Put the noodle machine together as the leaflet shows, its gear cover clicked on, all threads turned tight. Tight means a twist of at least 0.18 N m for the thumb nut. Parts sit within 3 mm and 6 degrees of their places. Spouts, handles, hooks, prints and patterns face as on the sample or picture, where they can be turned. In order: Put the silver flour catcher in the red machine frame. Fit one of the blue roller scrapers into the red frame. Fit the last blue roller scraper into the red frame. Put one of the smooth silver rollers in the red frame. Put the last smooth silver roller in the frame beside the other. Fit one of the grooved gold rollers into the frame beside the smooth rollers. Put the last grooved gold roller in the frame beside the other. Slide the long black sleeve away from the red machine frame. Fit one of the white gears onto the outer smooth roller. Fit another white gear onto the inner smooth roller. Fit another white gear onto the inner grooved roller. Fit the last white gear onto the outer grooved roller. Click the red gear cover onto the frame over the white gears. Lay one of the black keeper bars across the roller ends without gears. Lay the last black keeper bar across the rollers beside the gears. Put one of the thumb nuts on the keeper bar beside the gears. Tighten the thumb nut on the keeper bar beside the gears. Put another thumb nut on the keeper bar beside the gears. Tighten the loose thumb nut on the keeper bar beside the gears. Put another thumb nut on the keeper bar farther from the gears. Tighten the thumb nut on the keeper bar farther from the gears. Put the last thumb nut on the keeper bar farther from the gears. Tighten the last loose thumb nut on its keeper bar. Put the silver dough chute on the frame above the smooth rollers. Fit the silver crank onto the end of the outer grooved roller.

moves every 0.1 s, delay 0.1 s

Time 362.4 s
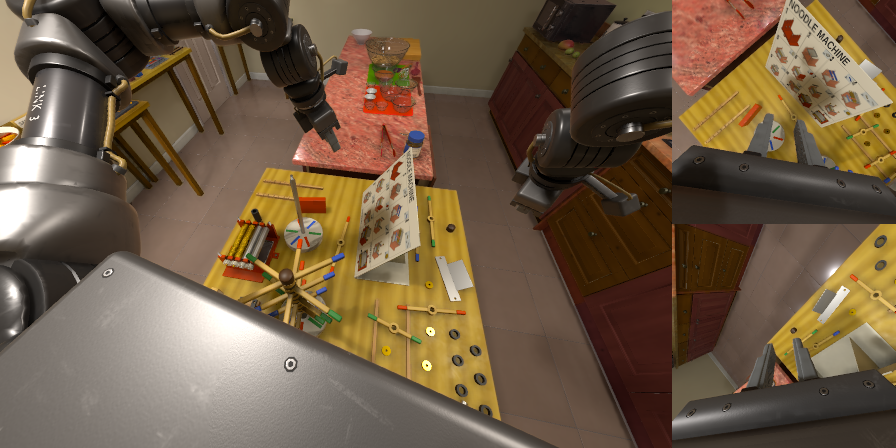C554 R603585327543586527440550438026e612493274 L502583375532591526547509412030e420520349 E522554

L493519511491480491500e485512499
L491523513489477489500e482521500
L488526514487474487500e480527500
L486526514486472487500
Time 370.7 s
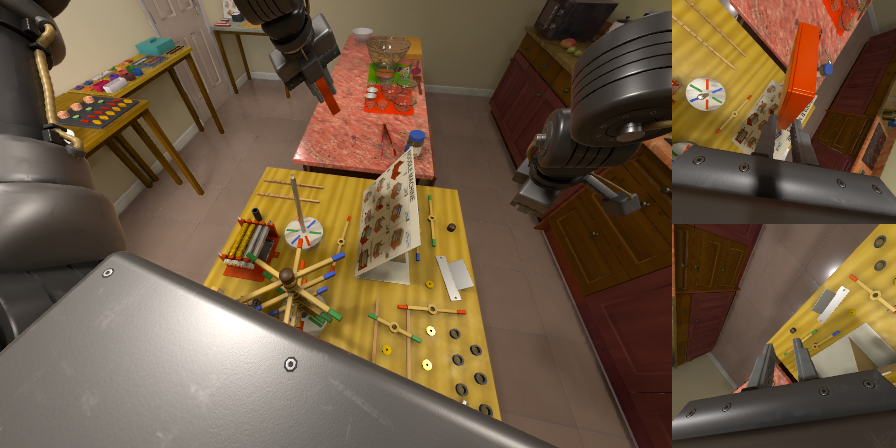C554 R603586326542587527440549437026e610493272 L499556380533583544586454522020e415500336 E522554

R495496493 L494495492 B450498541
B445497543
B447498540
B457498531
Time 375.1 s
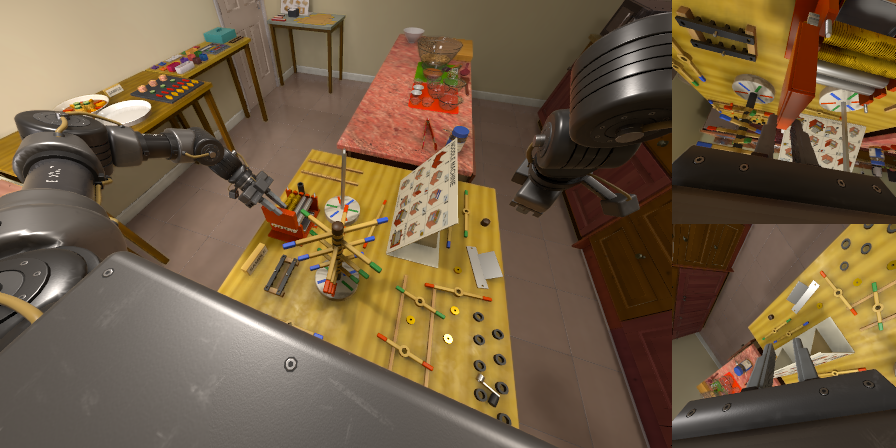C554 R603585327543586527440550437026e612493274 L460643370567571477533500594020e387557337 E522554

hold
hold
L499509499
L499519499500500501500
L499529499
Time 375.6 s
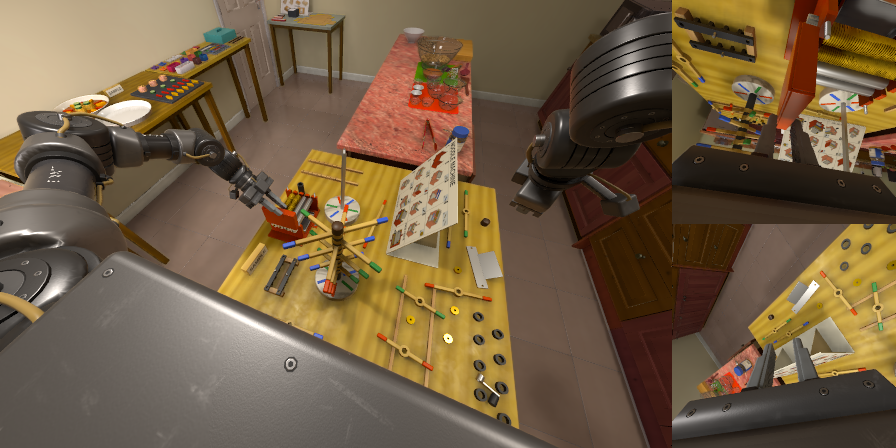C554 R603585327543586527440550437026e612493274 L459646370566571476534500594020e388559337 E522554

L500532500
L500532500
L500529500
L500523500
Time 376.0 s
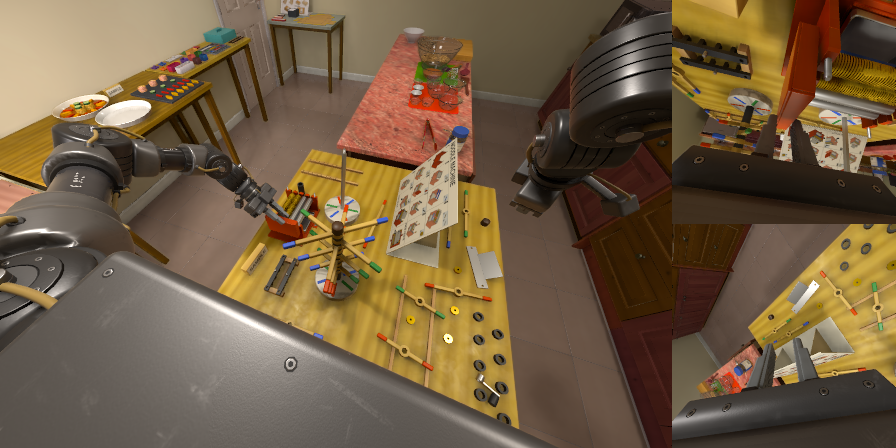C554 R603585327542586527440550437026e612493274 L459658370566571476534500594020e392566339 E522554

L500518499
L500510500
hold
hold
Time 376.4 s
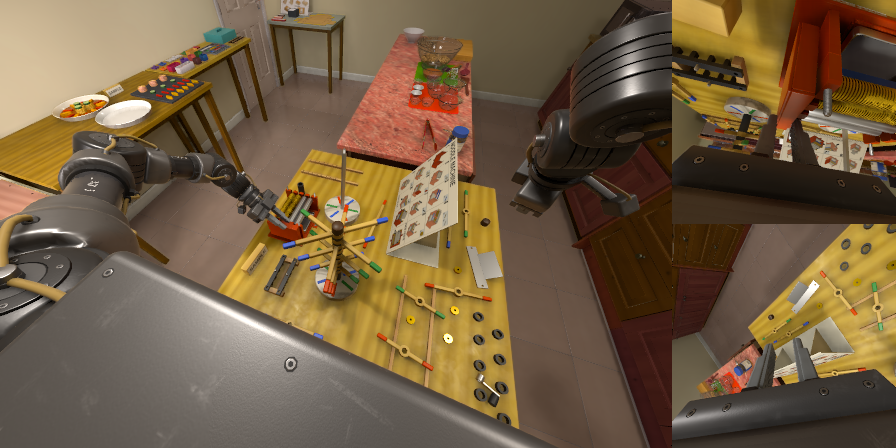C554 R603585327543586527440550437026e612493274 L459663370566571477533500594020e394569339 E522554

hold
L500500499
L500503499
L500505500
L500505500
hold
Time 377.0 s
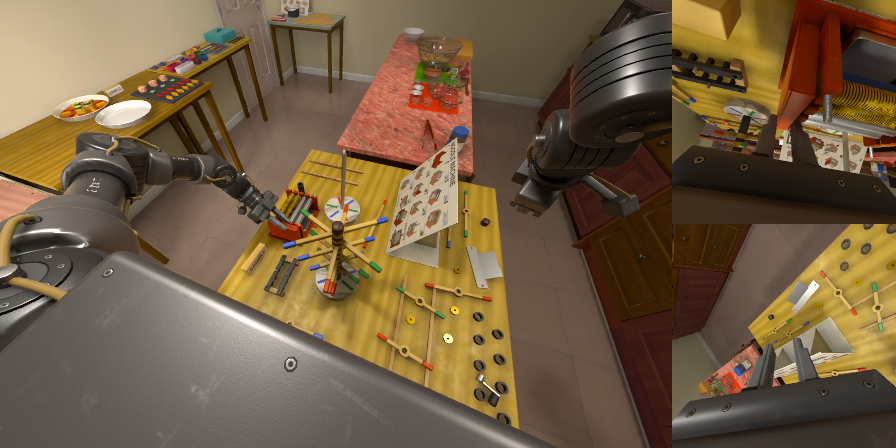C554 R603585327543586527440550437026e612493274 L460664370566571477534500594020e395570339 E522554

hold
L500500500500500500500
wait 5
L499500500500500500510
L499500500500500500507
hold
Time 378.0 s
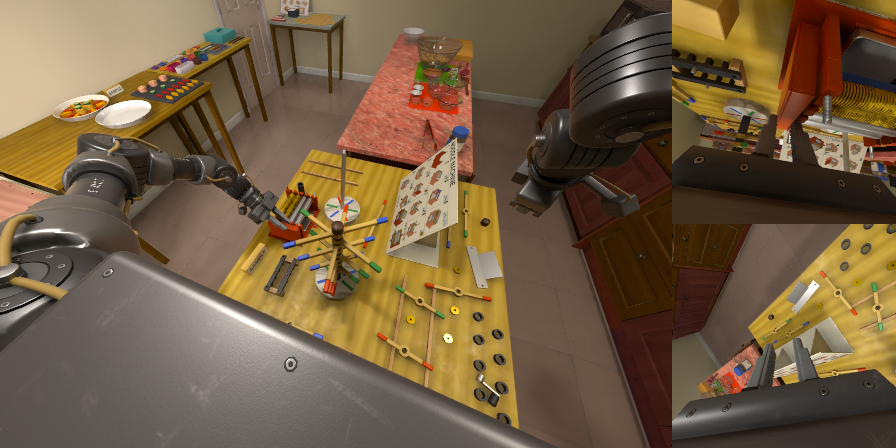C554 R603585327542586527440550437026e612493274 L459664370566571477534500594020e395570339 E522554

hold
L500498501
L500493500
L500488500
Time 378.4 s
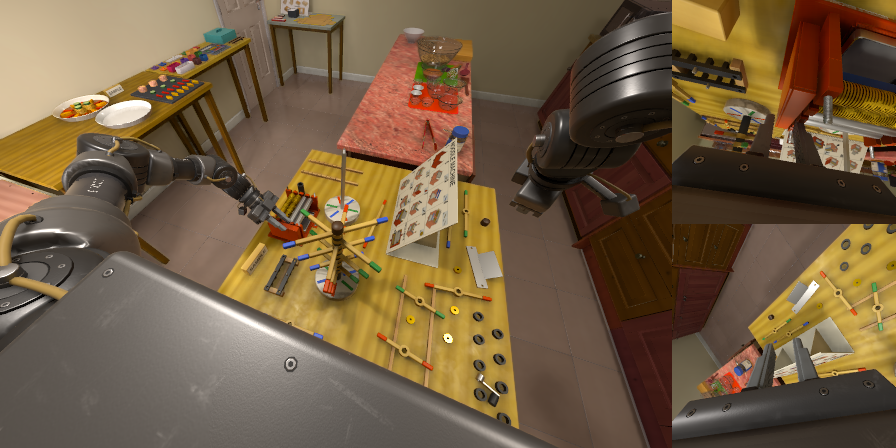C554 R603585327543586527440550437026e612493274 L459664370566571477534500594027e394569339 E522554

L500490499
hold
hold
hold
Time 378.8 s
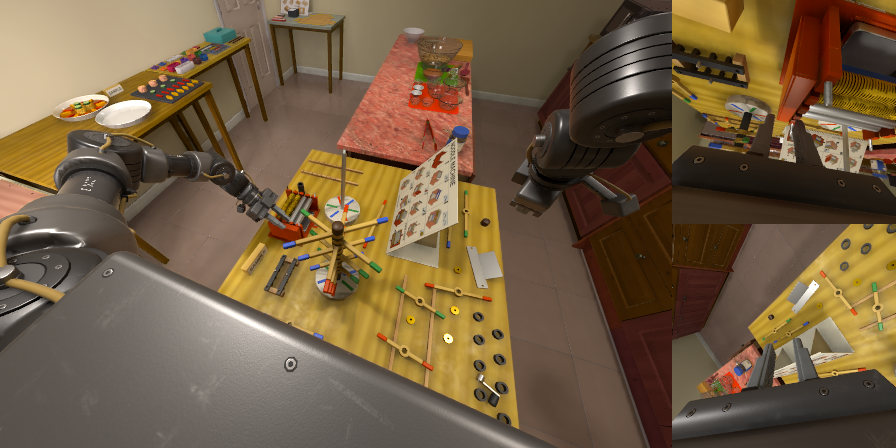C554 R603585327543586527440550437026e612493274 L459661370566571477533500594027e393568339 E522554

L500499501500500501473
L499500501501500504500
L499500500502500508500
L498501499504500512500
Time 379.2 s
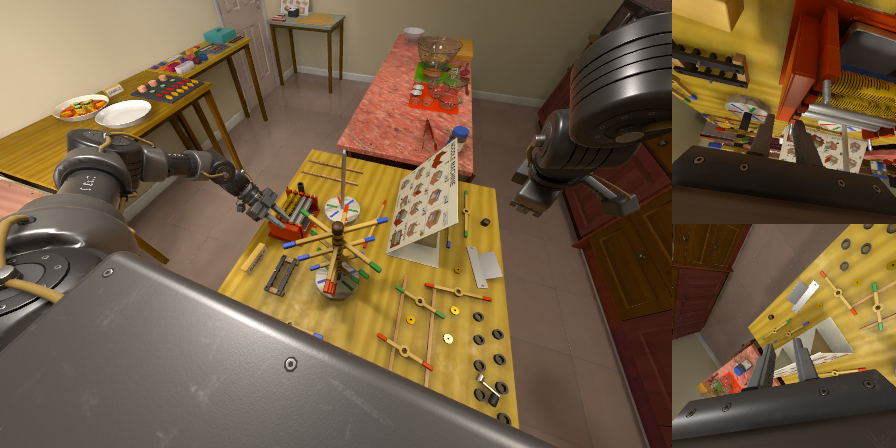C554 R603585327543586527440550437026e612493274 L459661370564573477533500594014e393566339 E522554

L498501500505500515500
L497501501506500517500
L497501501506500518500
L496501501506500519500
